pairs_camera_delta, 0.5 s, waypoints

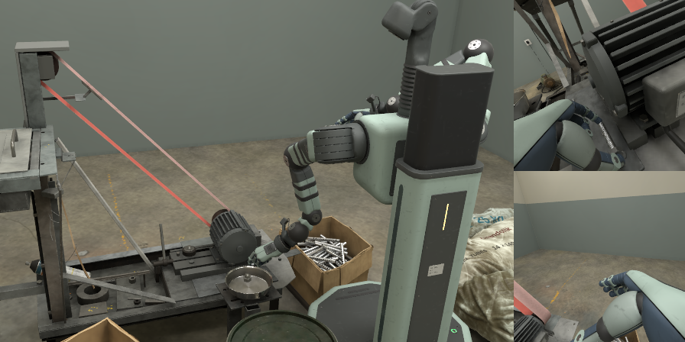R 301 -149 1947, -76 64 9, -22 -39 90, 81, tips 13 -10 103, 18 89 104, 3 90 105, -11 90 102. L 7 322 1969, -23 64 73, 91 -13 40, 35, tips 13 -7 105, 13 -72 105, 5 -37 59, -8 -34 52. Camera 1130, 3 -92 -40

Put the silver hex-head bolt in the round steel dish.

R: position x=+0 y=+0 z=+0 | L: position x=-31 y=-45 z=-97 rotation rx=-0.7 ry=-2.0 rz=-1.2 grip=-15 thumb thumb_x=+0 thumb_y=-11 thumb_z=-1 index index_x=+1 index_y=+11 index_z=-1 middle middle_x=+0 middle_y=+0 middle_z=-4 ring ring_x=+0 ring_y=+0 ring_z=-3
